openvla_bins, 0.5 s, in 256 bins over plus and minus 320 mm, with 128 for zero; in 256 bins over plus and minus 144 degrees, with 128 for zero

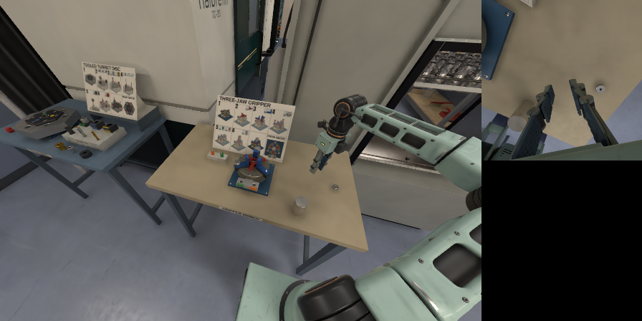R 332 29 695, 0 69 73, 89 -33 32, 33. Base. Head 17 47. Camera 660, 0 -69 -73

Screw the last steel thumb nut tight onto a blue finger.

181 143 135 128 101 100 61 128 128 128 128 128
